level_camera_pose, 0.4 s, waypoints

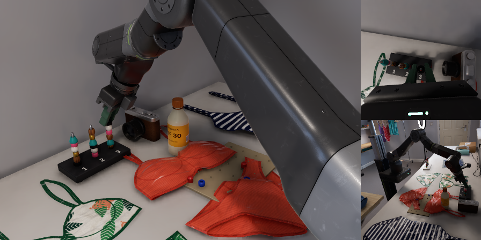R -206 409 833, -44 87 22, 45 0 89, 19. Base. Camera 526, -1 45 90, 100 1 0
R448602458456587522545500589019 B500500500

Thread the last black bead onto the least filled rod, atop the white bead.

R449602458455587522545500589034
